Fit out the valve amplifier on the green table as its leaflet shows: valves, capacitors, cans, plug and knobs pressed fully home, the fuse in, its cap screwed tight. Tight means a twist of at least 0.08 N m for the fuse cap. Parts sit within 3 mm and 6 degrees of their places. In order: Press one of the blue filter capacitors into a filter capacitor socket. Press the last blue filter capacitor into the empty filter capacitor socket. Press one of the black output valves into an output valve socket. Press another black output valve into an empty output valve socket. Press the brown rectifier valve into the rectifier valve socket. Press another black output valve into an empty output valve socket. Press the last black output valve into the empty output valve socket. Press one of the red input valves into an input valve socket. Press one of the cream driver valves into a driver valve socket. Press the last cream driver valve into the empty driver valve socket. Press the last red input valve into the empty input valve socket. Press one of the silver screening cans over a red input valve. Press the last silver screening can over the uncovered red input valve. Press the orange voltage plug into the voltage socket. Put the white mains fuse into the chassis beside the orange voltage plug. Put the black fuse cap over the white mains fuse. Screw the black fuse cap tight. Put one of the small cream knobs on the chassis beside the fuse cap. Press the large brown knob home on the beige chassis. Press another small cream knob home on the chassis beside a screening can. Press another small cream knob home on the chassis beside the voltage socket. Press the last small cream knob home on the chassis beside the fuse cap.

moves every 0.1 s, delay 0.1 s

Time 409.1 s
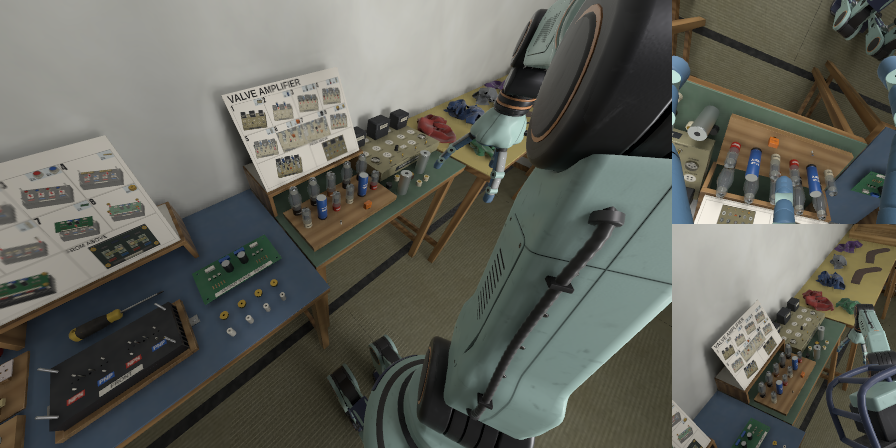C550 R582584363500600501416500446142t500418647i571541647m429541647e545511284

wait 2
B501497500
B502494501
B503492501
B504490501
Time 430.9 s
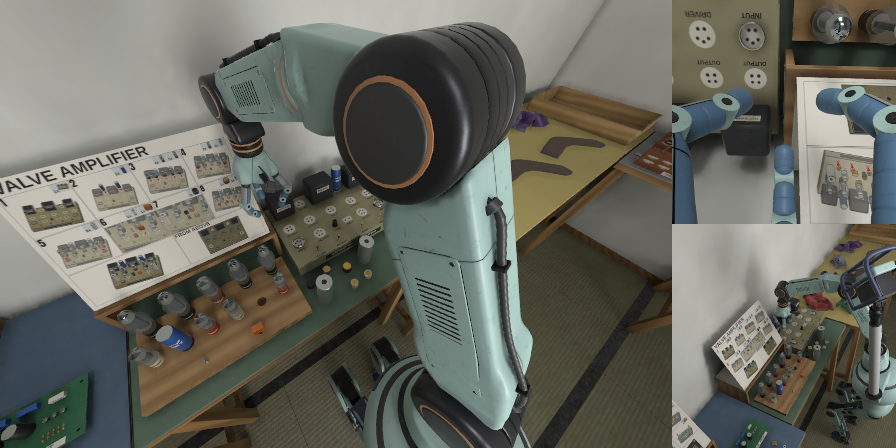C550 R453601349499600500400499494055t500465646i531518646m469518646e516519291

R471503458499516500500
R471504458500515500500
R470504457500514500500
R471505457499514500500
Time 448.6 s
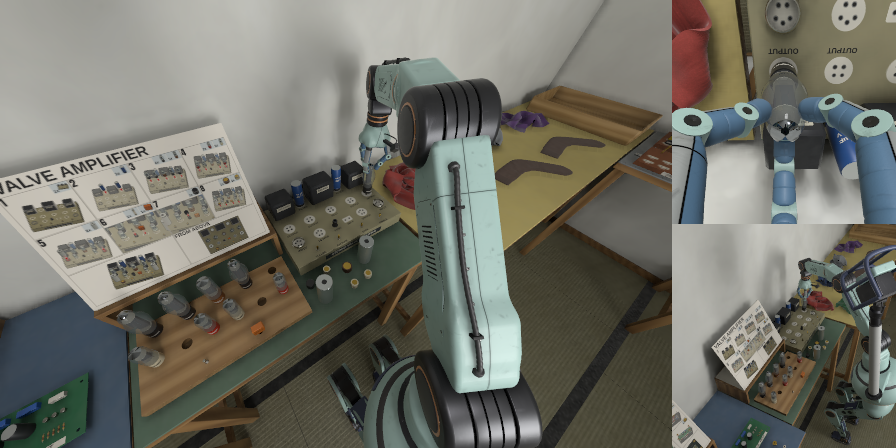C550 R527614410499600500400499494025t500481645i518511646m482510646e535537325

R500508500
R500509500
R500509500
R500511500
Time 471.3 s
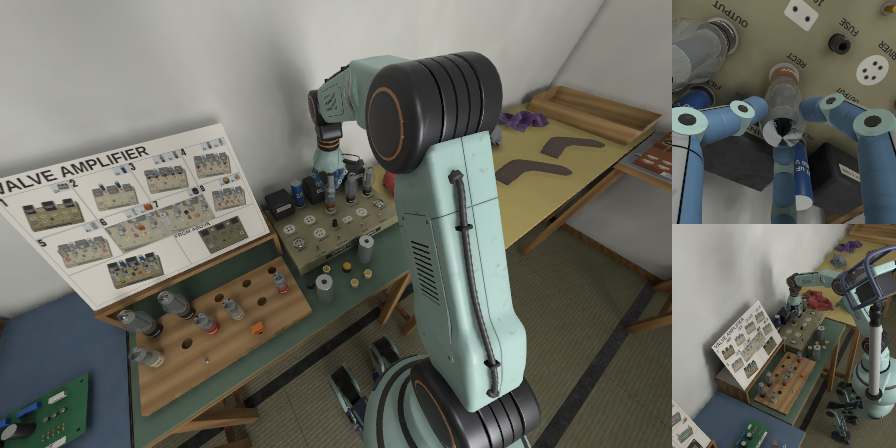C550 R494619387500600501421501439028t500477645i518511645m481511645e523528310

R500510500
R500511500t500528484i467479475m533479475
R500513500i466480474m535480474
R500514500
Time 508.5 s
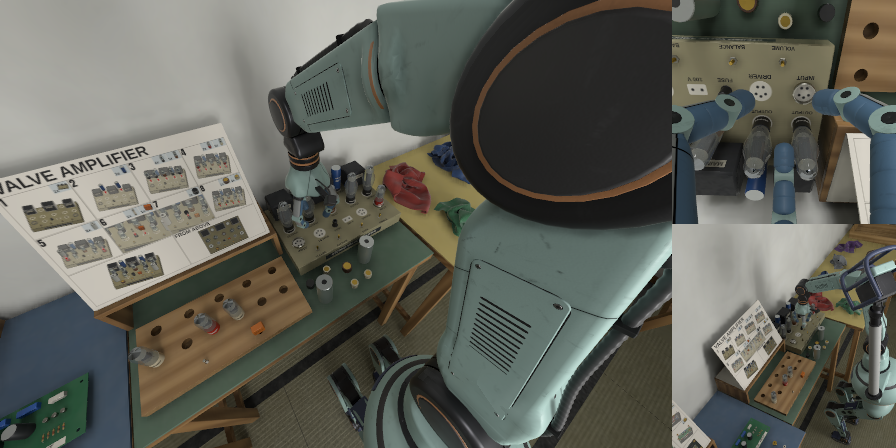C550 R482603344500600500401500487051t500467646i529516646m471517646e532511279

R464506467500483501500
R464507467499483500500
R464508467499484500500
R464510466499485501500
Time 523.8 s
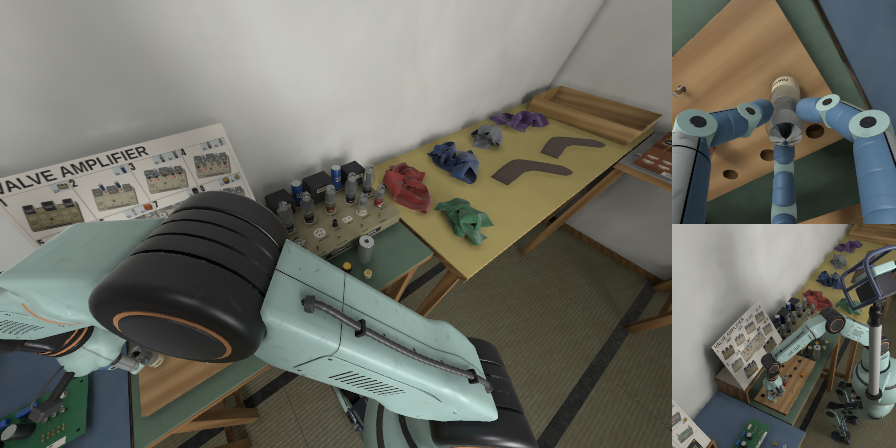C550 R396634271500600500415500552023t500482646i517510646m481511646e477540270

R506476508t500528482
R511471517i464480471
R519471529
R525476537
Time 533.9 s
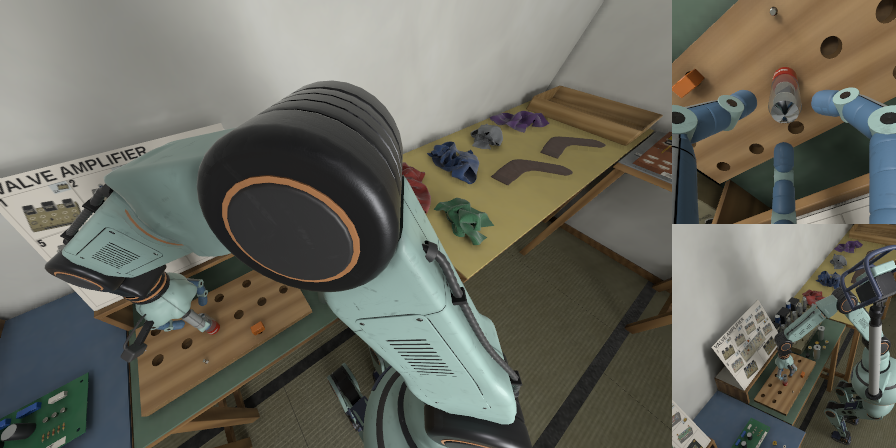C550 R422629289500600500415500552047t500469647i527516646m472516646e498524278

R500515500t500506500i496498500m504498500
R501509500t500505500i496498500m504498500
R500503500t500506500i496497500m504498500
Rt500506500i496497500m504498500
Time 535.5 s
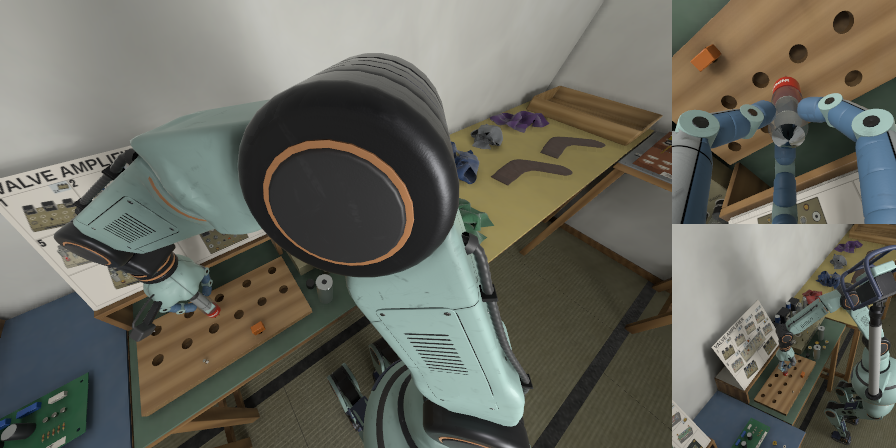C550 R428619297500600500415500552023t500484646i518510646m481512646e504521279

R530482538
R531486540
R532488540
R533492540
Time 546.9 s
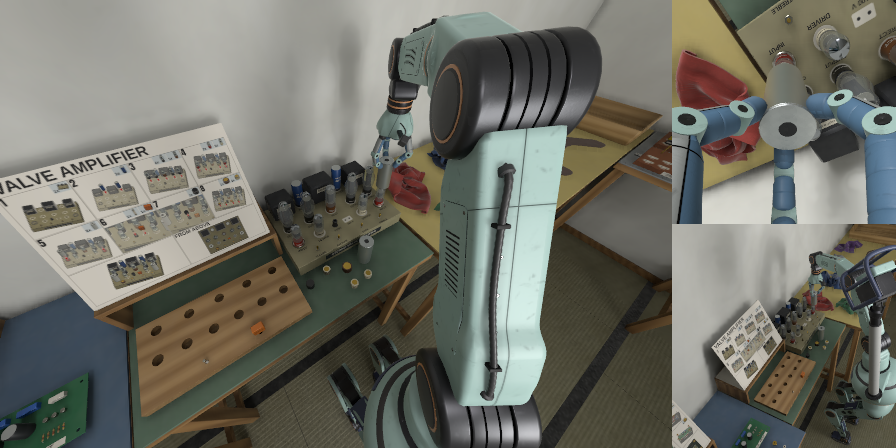C550 R537598394500600500411500545036t500477645i524514645m477514646e539523308

hold
R500501500t500531481i461478470m540478469
R501504501501500501500t500534479i458477466m542476465
R501509502502500502500m543476464
R501519501i457477465
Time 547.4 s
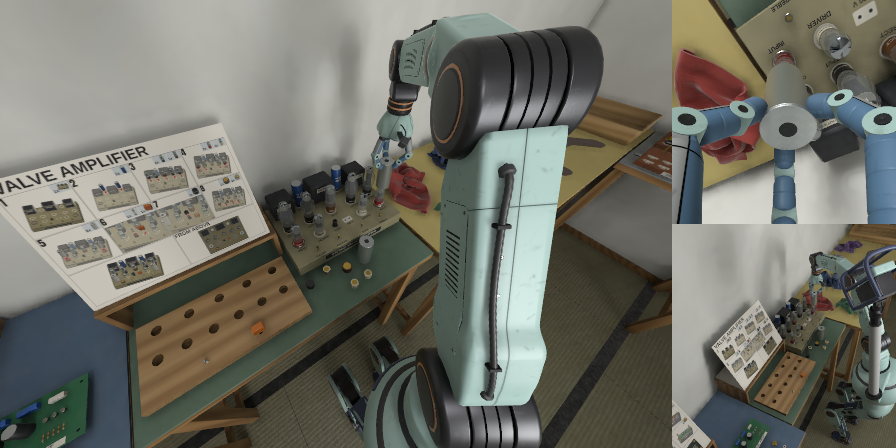C550 R537599395499600501411498545035t500477645i524514645m477514646e539523308

R500529500
R500534500
R500532500
R500524500
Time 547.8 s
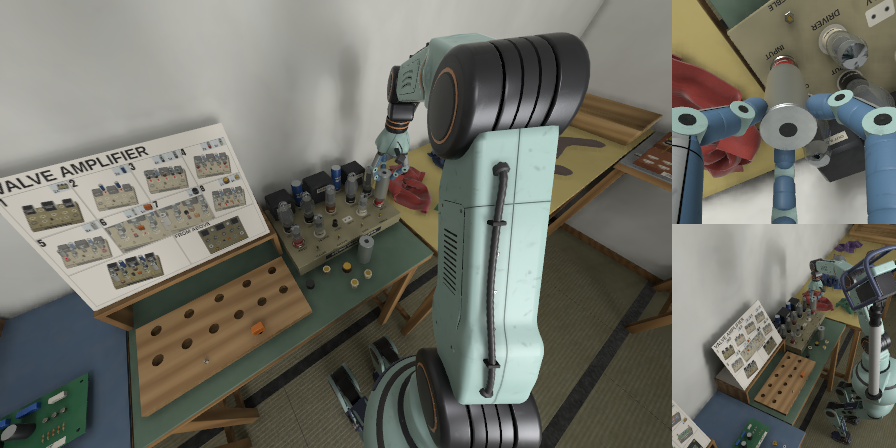C550 R537612395498600502411497545035t500478645i524514645m477514646e539524310

R500516499
R500507499
hold
hold
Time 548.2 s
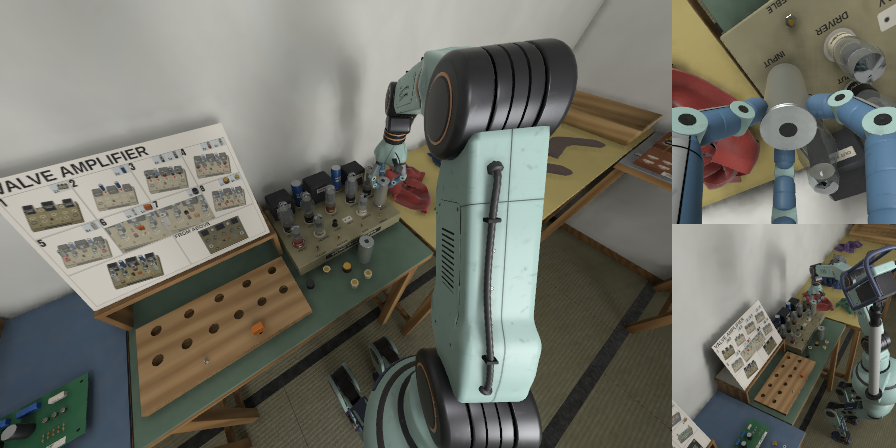C550 R537618395498600502411497545035t500478645i524514645m477514646e539525312

hold
R499501500
R499503500
R500504500
R500505500
R500506500
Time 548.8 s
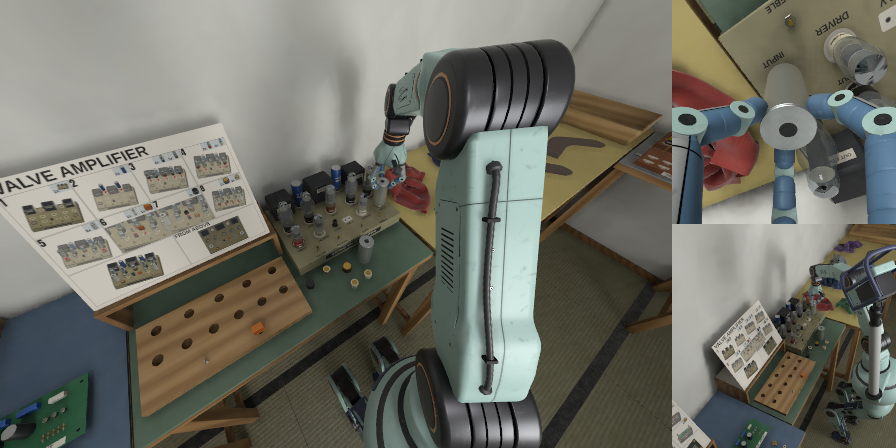C550 R537619395498600502411497545035t500478645i524514645m477514646e539526312

R500506500
R500506500
R500506500
R500507500
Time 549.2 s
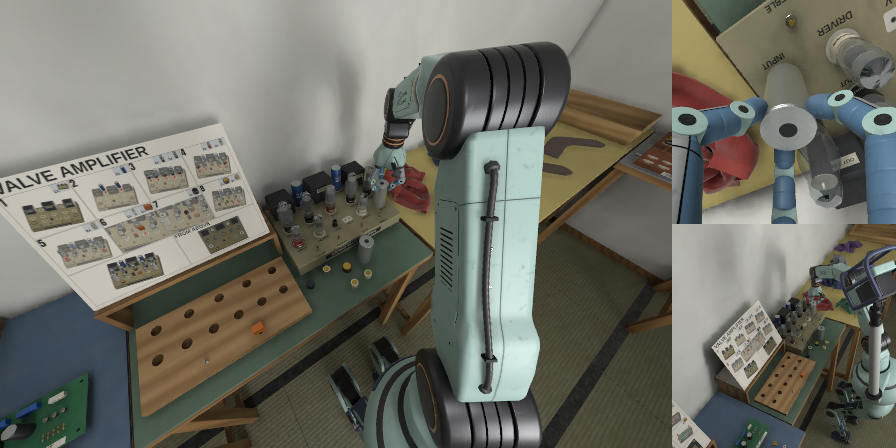C550 R537621395498600502411497545035t500478645i523514645m477514646e538526313

R500509500
R500511499
R500513499t500534478i459475467m543475465
R500515500
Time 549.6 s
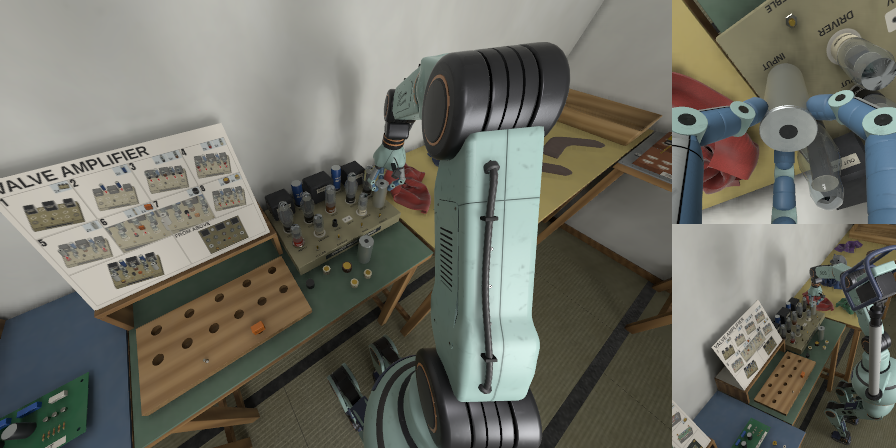C549 R537621395498600503411497545035t500478645i523515645m477514645e538526313

R499517500
R499519499
R500501501499500500500
R499500501
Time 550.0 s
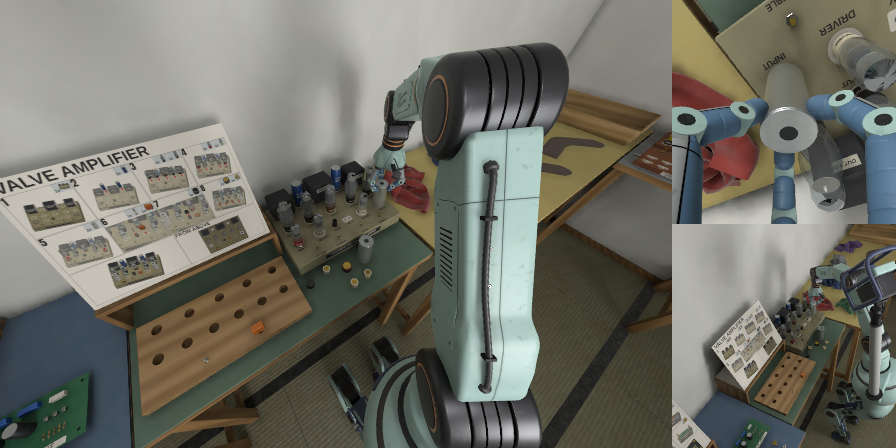C549 R537622396498600503411497545035t500479644i523514644m476514645e538526314

hold
hold
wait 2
R499500499
R499499499
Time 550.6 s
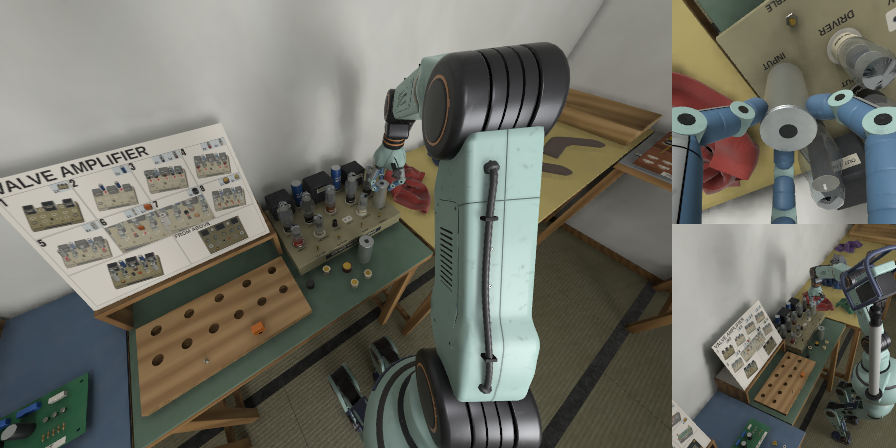C550 R537621395498600503411497545035t500478644i523514645m476514646e538526313

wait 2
Rt500519491i476486487m525485486
Rt500499500i499500500m501500500
Rt500498500i502501500m499501500
Rt500496500i503502500m497502500
R500499500t500489500i509505500m492505500
Rt500484501i511506501m490506500
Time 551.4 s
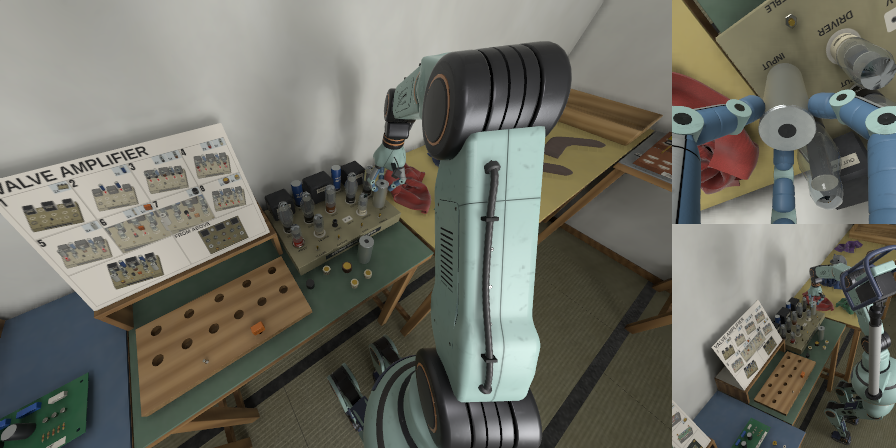C550 R537621395498600503411497545041t500475645i525515645m473515646e538526313

R500500500t500488501i507504501m492505500
Rt500494501m497502500
hold
hold
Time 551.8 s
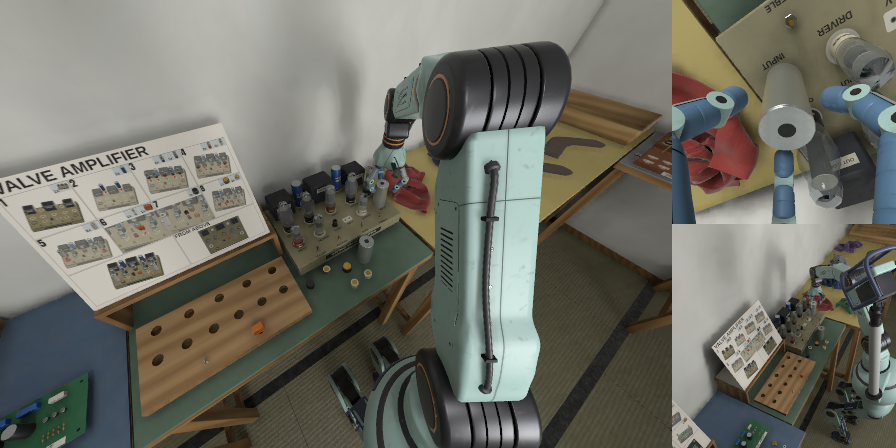C550 R537621395498600502411497545064t500460646i534520646m465520646e538526313

R500499500
R500497500
R500493500
R500488500
R498482496
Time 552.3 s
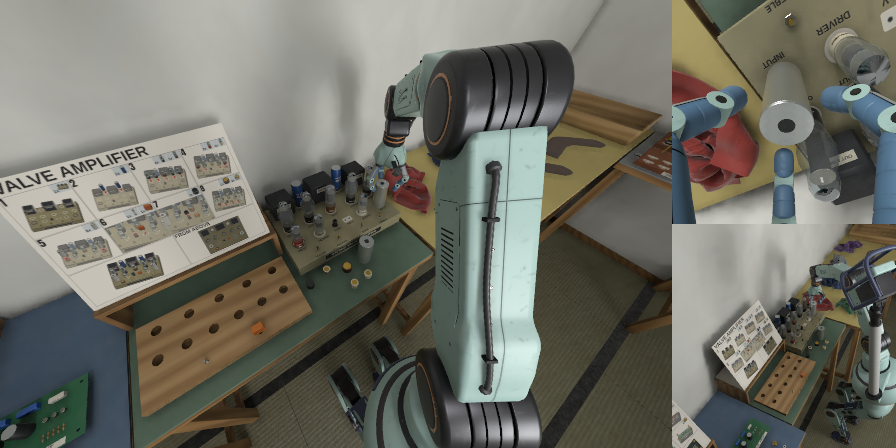C550 R537619395498600502411497545064t500460646i534520646m465520646e539526312

R496477488500499499500
R492481475500496499500
R488489463499491500500
R486497458499487500500
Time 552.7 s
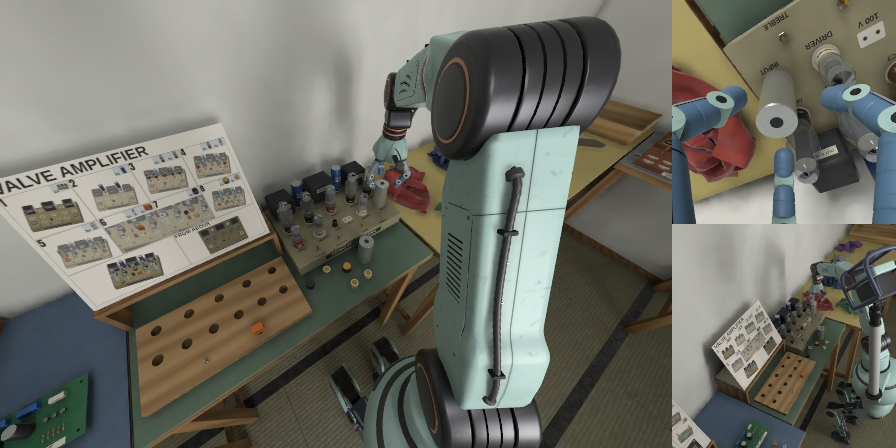C550 R535611387499600503409498541064t500460646i534520646m465520646e538521305

R486502458499484499500
R487506460499483499500
R488509462498483499500
R488513461498483499500
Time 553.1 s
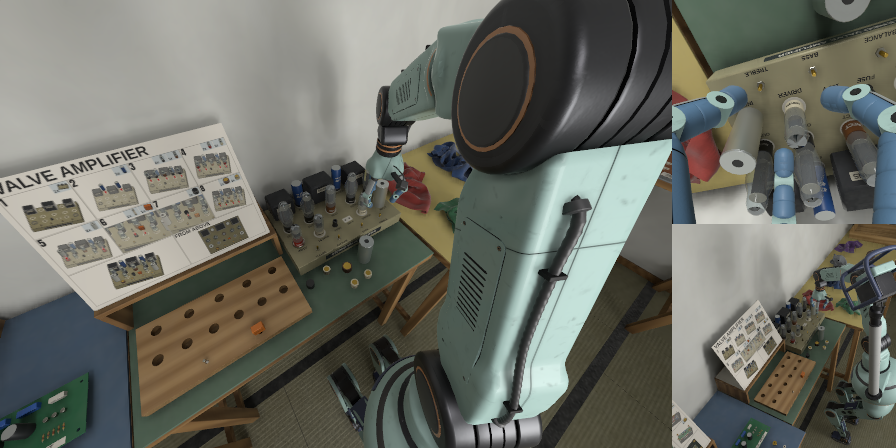C550 R529612369499600502402499518064t500460646i534520646m465520646e537514291

R486517459498484500500
R487521460499487500500
R489525465499491500500
R492525475499495500500
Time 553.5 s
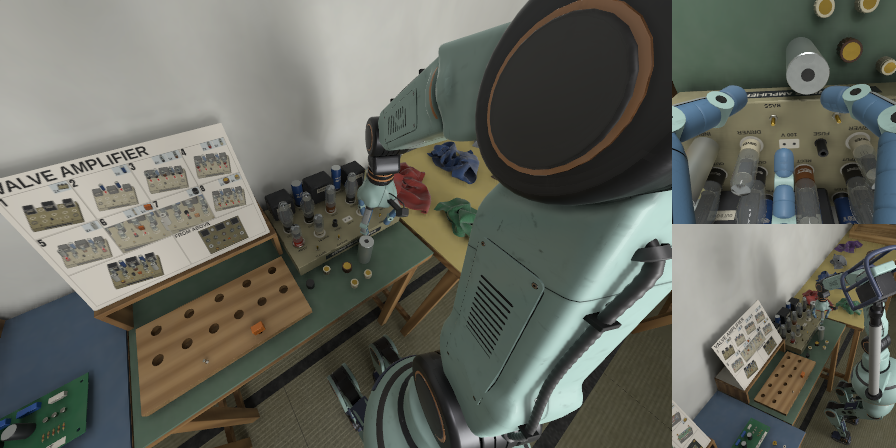C550 R524620352500600500400500497064t500460646i534520646m465520646e536510281

R495521486
R498513494
R499505498
R500501500
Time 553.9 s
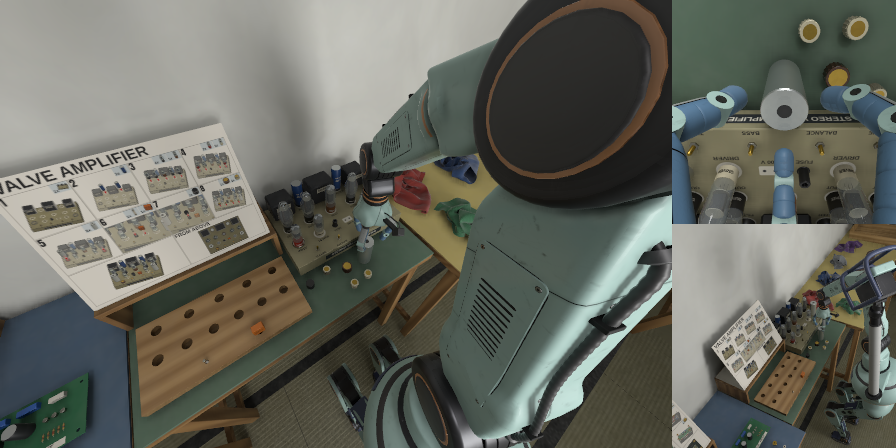C550 R522628346500600500400500494064t500460646i534520646m465520646e536510280

hold
hold
R500508501t500504500i496497500m504498500
R499516502501500500500
R499516502t500504500m504498500
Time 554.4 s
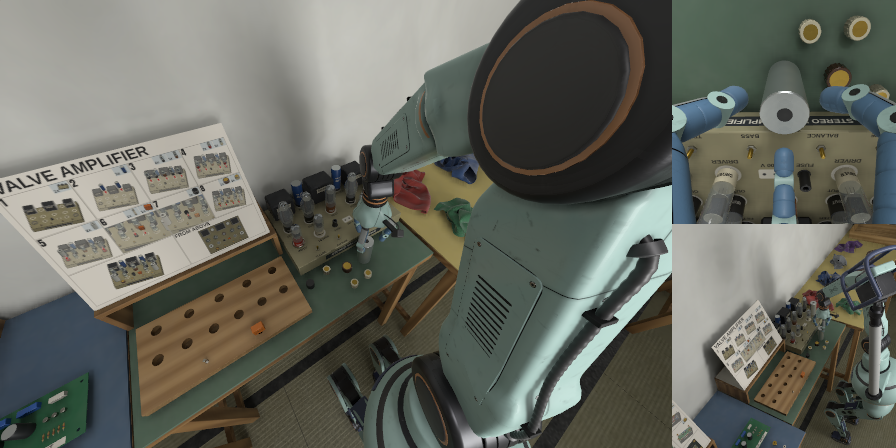C550 R522630347500600499400500494060t500462646i533519646m467519646e536511282

R500511501t500504500i496498500m504498500
R500506500t500504500i496498500m504498500
Rt500504500m504498500
Rt500504500i496498500m504498500
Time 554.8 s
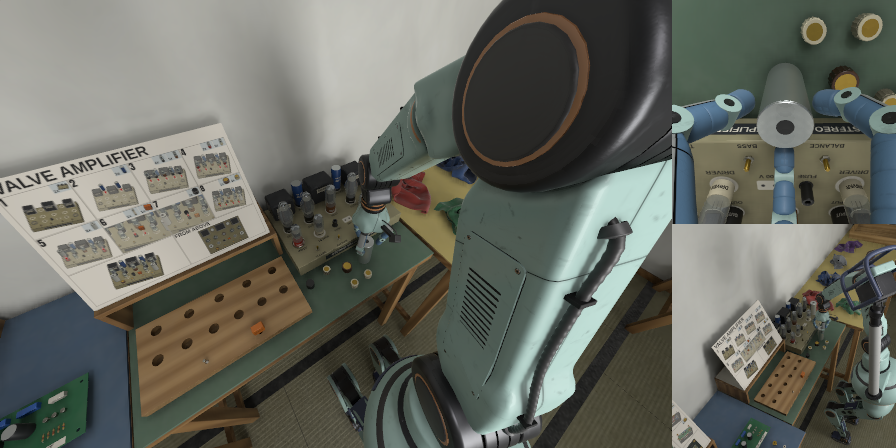C550 R522635347500600500400500494050t500467646i528516646m471517646e535512285

Rt500504500i497498500m503498500
Rt500504500i497498500m503498500
Rt500504500i497498500m503498500
Rt500504500i496498500m503498500
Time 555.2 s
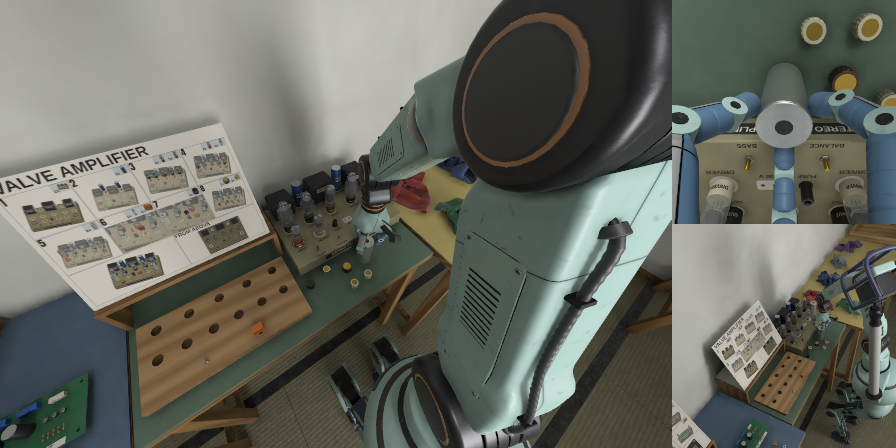C550 R522635347500600500400500494042t500472646i525515646m475515646e535512285

R500499500t500504499i494497498m506496498
R499492500t500516493i479488490m521488490
R497484500t500527486i467481478m533481478
R490473501500501500500t500530483i464479474m537479474
R482464502500502500500
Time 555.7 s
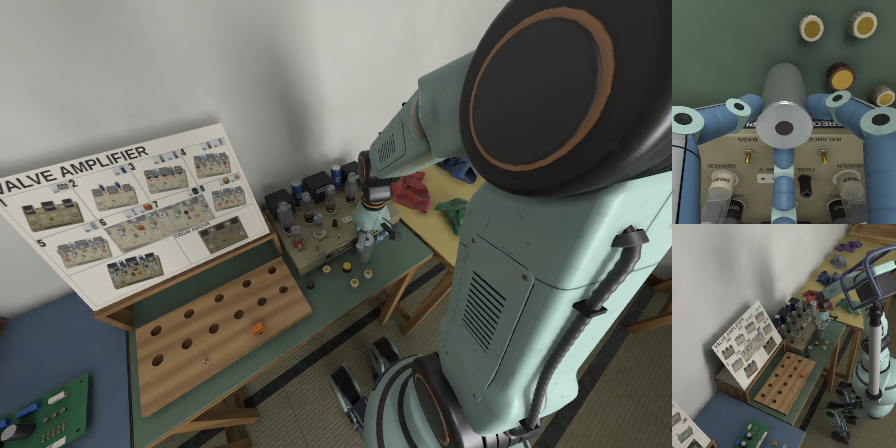C550 R521631347500600500400500494037t500474646i523513646m476514646e535511283

R473460503500505500500t500528485m536480475
R467461504500508500500
R463464504499511500500
R460467504500514500500
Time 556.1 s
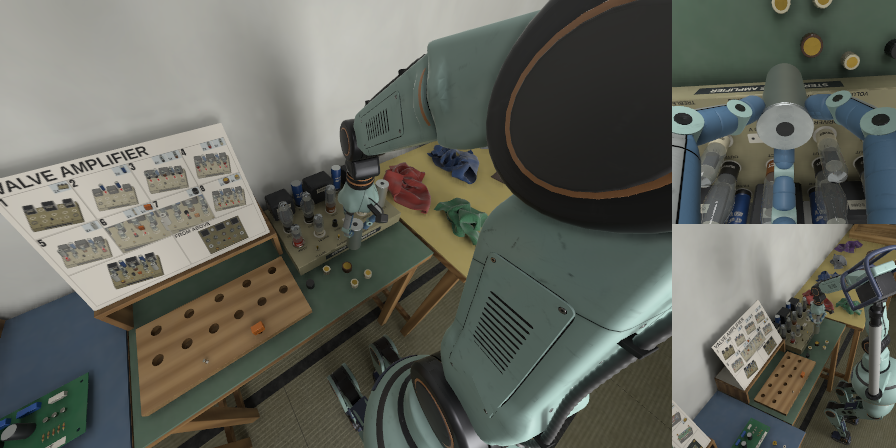C550 R511615348501600501400501501036t500475645i523513645m477514645e536509277

R459471504500516500500
R458473505500518501500
R456477505500518501500
R455481505500517501500
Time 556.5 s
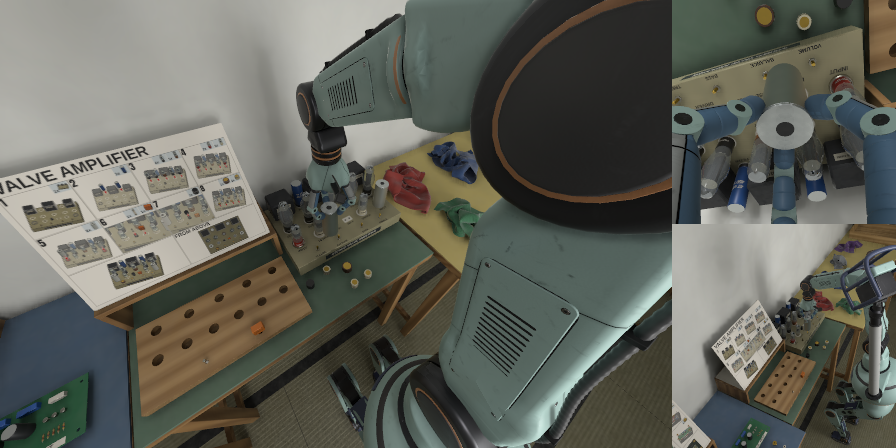C550 R493601349501600500403501525036t500475645i523513645m477514645e534510278

R456487505500513500500
R460494504500509500500
R472504503500505501500
R485510502
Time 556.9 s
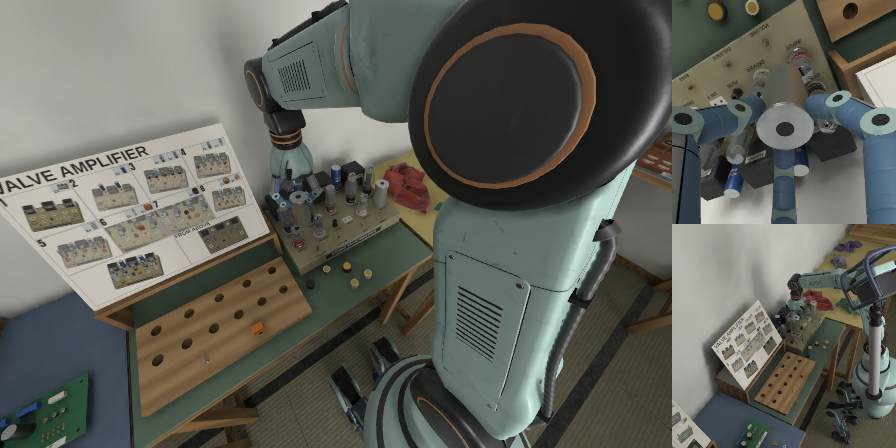C550 R474595351501600500410501544036t500475645i523513645m477514645e527514285

R495508500
R499503500
hold
hold
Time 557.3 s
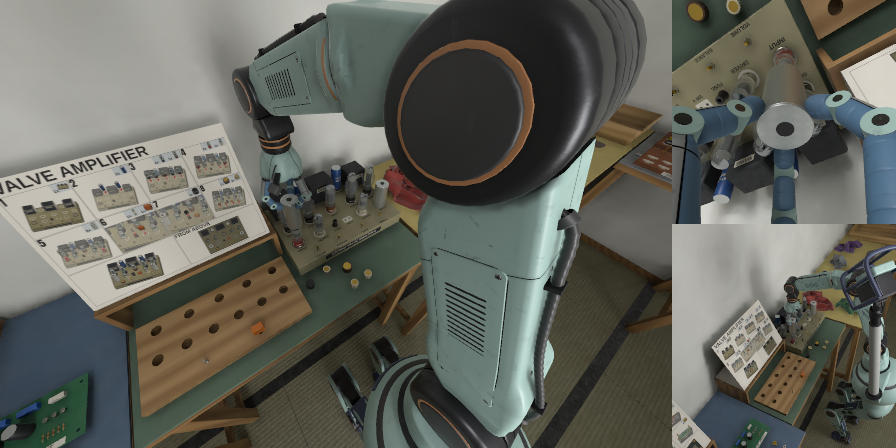C550 R470598351500600500411500545036t500475645i523513645m477514645e524515287

R500504498t500532481i460477467m541477467
R499509496500500501500t500533480i458476465m543477465
R499520497
R500530499
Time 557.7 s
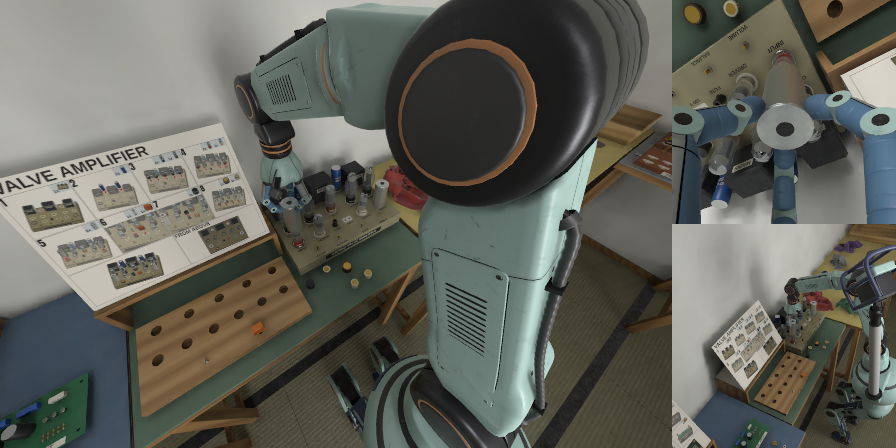C550 R470601350499600500411499545036t500476645i523513645m477514645e525515287

R500535500t500533480
R500533500
R500525500
R500516500
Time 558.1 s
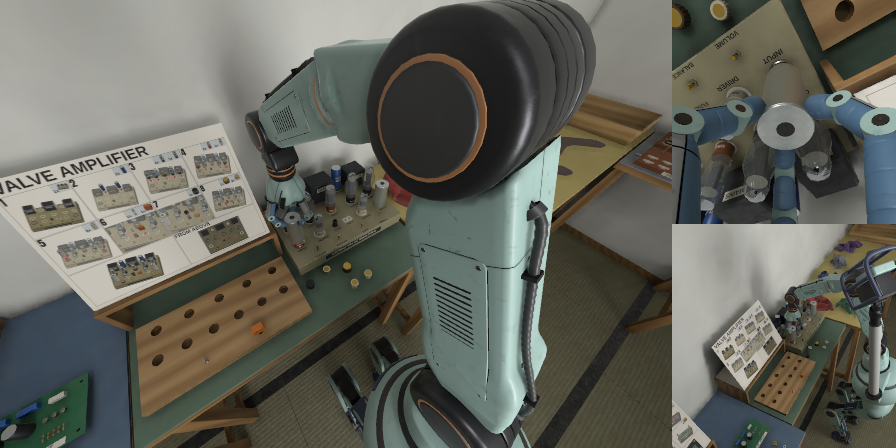C550 R470615350499600500411500545036t500476645i523513645m477514645e522517290

R500507500
hold
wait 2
R501500500501500500500
R502502500
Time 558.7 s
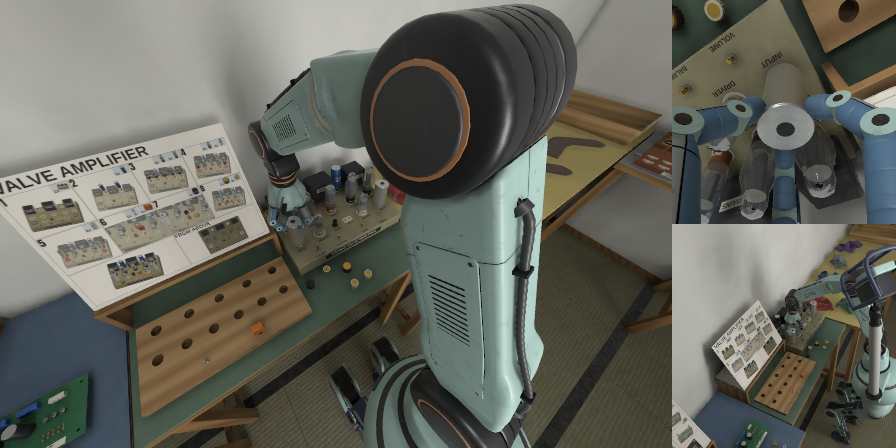C550 R470618350499600500411499545036t500476645i523513645m477514645e521517291

R502503500501500500500
R501505500
R500505500
R500506500
